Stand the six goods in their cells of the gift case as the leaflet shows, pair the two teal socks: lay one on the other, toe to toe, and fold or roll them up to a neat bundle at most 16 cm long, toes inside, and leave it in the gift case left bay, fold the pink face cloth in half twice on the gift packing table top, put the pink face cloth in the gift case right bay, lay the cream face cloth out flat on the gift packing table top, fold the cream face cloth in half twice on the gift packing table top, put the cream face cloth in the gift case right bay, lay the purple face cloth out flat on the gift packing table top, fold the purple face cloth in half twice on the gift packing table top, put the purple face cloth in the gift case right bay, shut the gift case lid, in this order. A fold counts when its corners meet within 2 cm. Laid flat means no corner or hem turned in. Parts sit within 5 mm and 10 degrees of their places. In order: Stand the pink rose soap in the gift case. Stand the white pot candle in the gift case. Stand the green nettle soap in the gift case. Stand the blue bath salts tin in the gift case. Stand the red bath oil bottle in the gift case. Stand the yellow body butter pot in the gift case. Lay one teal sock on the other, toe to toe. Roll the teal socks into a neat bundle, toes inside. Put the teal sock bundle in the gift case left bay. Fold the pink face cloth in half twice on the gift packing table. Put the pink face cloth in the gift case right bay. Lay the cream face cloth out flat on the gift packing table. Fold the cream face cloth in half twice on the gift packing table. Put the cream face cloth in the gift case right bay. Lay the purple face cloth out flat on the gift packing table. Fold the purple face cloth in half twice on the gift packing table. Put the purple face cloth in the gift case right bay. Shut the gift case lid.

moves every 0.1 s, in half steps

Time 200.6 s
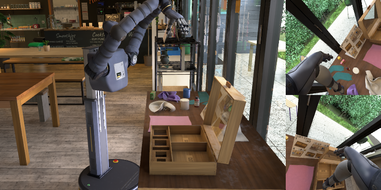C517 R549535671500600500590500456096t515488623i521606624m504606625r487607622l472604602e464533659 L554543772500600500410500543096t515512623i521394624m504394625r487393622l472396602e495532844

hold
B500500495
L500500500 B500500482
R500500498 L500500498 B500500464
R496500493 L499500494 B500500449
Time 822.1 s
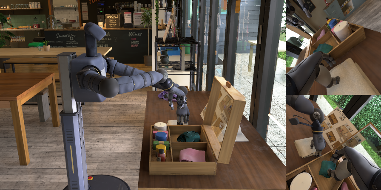C517 R544633625500600500588500547026t515526624i524567626m506567625r490540566l478539560e462586561 L554675655500600494505506600043t515482624i524425625m506424626r490460566l478461560e504620738

L499504506510500500500m500498500
L498504508513500499500
L498502510510500500500
L499500512510500500500m500501500e504484499
L501502515510500500500
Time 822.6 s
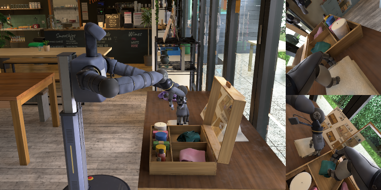C517 R544633625500600500588500547026t515526624i524567626m506567625r490540566l478539560e461586561 L553676657500600502505498600044t515482624i524425625m506422626r490460566l478461560e504617738

L502502511510500500500
L499502506508500500500
L499500504504500499500
L501500504502500498500
R500500502
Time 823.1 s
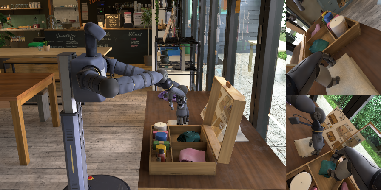C517 R544633625500600500588500547026t515526624i524567626m506567625r490540566l478539560e461585561 L554676660501600509505491599043t515482624i524425625m506424626r490460566l478461560e505616737

hold
hold
hold
hold
L500498502489500502500
L499498504481500502500
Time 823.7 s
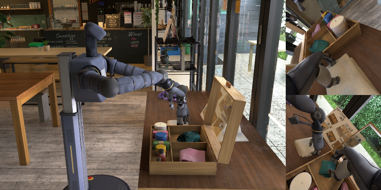C517 R544633625500600500588500547026t515526624i524567626m506567625r490540566l478539560e462586561 L554676660500600506505494600043t515482624i524425625m506424626r490460566l478461560e505616738

L501500506482500500500
L501502506486500499500
L500500502492500500500
hold
hold
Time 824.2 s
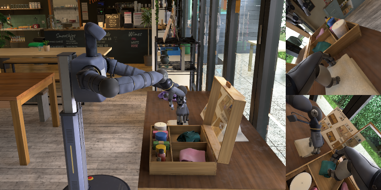C517 R544633625500600500588500547026t515526624i524567626m506567625r490540566l478539560e462586561 L554676661500600495505505600043t515482624i524425625m506424626r490460566l478461560e504620743

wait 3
L498500498
hold
hold
Lt500499501
hold
hold
L500502502t501509500i500491501m500492500
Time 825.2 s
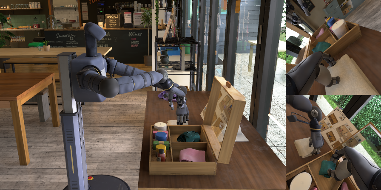C517 R544633625500600500588500547026t515526624i524567626m506567625r490540566l478539560e462586561 L554676660500600496505504600043t515482625i524425625m506424626r490460566l478461560e504620743

L499502506t501514500i500488501m500489500
L500500508t501516499i500490500
L500500508502500500500t500513499
L500500508
L500500508t500504499
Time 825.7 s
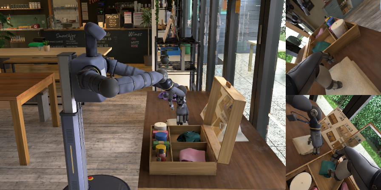C517 R544633625500600500588500547026t515526624i524567626m506567625r490540566l478539560e462586561 L553676662500600497505503600071t515499624i524413625m507413625r490460566l478461560e504620744

L500500508t500501499
L500500508t500499499
Lt500498500
L499500504t500498500
L500500502t500498500
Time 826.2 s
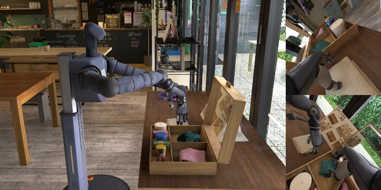C517 R544633625500600500588500547026t515526624i524567626m506567625r490540566l478539560e462586561 L554676663500600497505503600070t515498624i524413625m507413625r490460566l478461560e504620746

Lt500498500
Lt500498500
hold
L500500498502500498500t499498501
L502502498515494499500
L503504497529490500500t499498501
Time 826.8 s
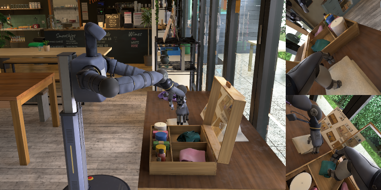C517 R544633625500600500588500547026t515526624i524567626m506567625r490540566l478539560e462586561 L554676664500600504502496600066t515494624i524413625m507413625r490460566l478461560e504619744

L501506494535492499500
L501504494533498499500
L500502498520500500500
L500500500508500500500
Lt500501500
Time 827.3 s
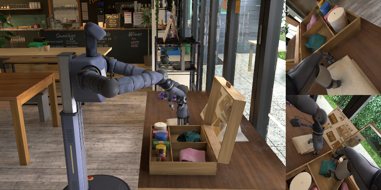C517 R544633625500600500588500547026t515526624i524567626m506567625r490540566l478539560e462586561 L554677663500597523500477597065t515493625i524413625m507413625r490460566l478461560e505613734

hold
Lt500498500i500505500m500504500
L498500498502500500500i500506500m500505500
L499500496506500499500t501497500m500505500
L499500494508500500500t500497500i500505500m500505500
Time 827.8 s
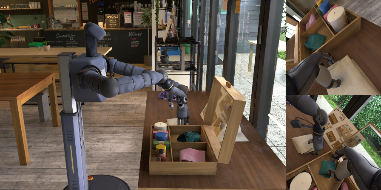C517 R544633625500600500588500547026t515526624i524567626m506567625r490540566l478539560e462586561 L554677663500597526500474597058t515491625i524419625m506418626r490460566l478461560e505613732

L498500491506500499500t500497500i500505500m500505500
L499500494504500501500t500497500i500505500m500505500
L499502496t500497500i500505500m500505500
L499502496498500500500t500496500i500505500m500506500
L500502498496500499500t500496500i500505500m500505500
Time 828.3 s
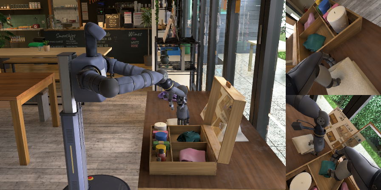C517 R544633625500600500588500547026t515526624i524567626m506567625r490540566l478539560e462586561 L554677661500596528500472596046t515487625i524426625m506426626r490460566l478461560e504612729

L500502502496500499500t500496500i500505500m500506500
L499502504t500495500i500505500m500506500
L501500504t500495500i500505500m500506500
L501498506t500494500i500505500m500506500e505490507
L498498508496500501500t500494500i500505500m500506500e504496519
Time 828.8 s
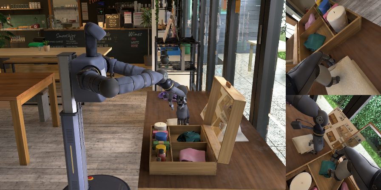C517 R544633625500600500588500547026t515526624i524567626m506567625r490540566l478539560e462586561 L554678662500596526500474596033t515481625i524433625m506434626r490460566l478461560e505612731

L498496508492500500500t500494500i500505500m500506500
L500496508490500500500t500493500i500505500m500506500
L500496508487500501500t500493499i500505500m500506499
L500496510485500501500t500493499i500505500m500506499
L500496510486500499500t500494500i500505500m500506500
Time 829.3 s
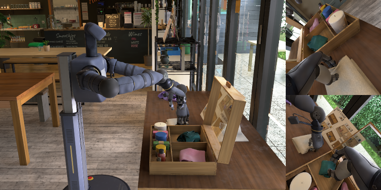C517 R544633625500600500588500547026t515526624i524567626m506567625r490540566l478539560e462586561 L554677664500599515500485599014t515471624i524441626m506443625r490460566l478461560e505614739

L500496510486500499500t500495500i500505500
L500496510485500501500t500495500i500506500m500505500
Lt500494500i500506500m500506500
L500500502t500494500i499507500m500506500
L500502500500500500500t500493499i499507498m500506499
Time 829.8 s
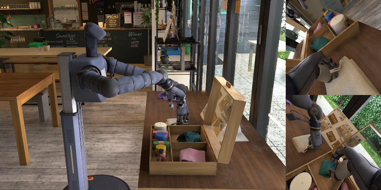C517 R544633625500600500588500547026t515526624i524567626m506567625r490540566l478539560e462586561 L554676665500600507500493600005t515468626i525447627m507449627r490460566l478461560e505616744

Lt500493499i499507498
L500500502t501487497i498506498m499507497r500500499l501500499
Lt502479493i497508497m498510494r500500497l501500497
Lt503472490i496511495m498513492
Lt503473490r500500497
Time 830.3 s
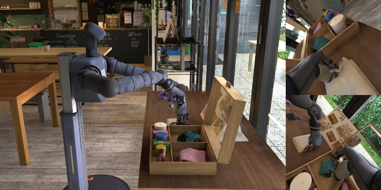C517 R544633625500600500588500547026t515526624i524567626m506567625r490540566l478539560e462586561 L554676666500600507500493600001t514466625i524450626m504450626r490460564l479461557e505616745

Lm499513493r500500497l501500497
hold
Lr500500497
Lr500500497l500500498
Lm497512493l500500498
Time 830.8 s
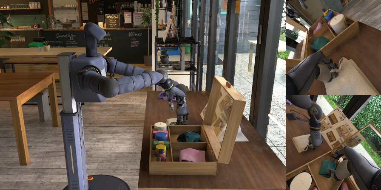C517 R544633625500600500588500547026t515526624i524567626m506567625r490540566l478539560e462586561 L554676666500600507500493600001t515466625i524449626m508451626r490460560l479461554e505616745

Lr500499497l500500498
L500498502l500499498
L501494504
L500486508502500500500r500499499
L499478512l500499499
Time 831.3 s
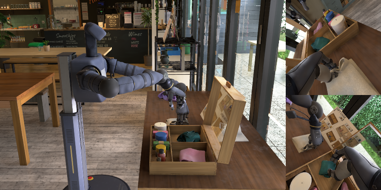C517 R544633625500600500588500547026t515526624i524567626m506567625r490540566l478539560e462586561 L554674667500600508500492600001t514466625i524449626m505451626r490459557l479460552e505616746

L499472516504500499500r499499499
L499470522r499499499
L498468526502500500500r499499499l500499500
L498468528r500498499
L500472531e502482531
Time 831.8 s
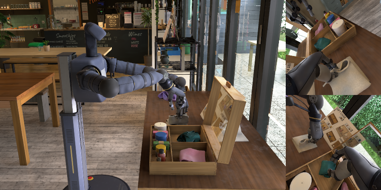C517 R544633625500600500588500547026t515526624i524567626m506567625r490540566l478539560e462586561 L554666674500599510500490599001t514466625i524449626m505451626r490457556l478458551e506612752

L499476533498500502500e498484536
L499480533496500501500
L500486529496500499500
L499490522
L499494514498500502500
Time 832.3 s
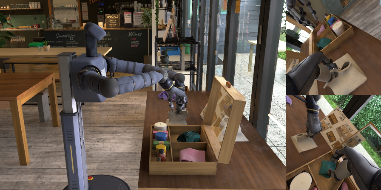C517 R544633625500600500588500547026t515526624i524567626m506567625r490540566l478539560e462586561 L554661681501600508500492600001t514466625i524449626m505451626r490457556l478458551e505609761

L501496506
L500500502
hold
hold
hold
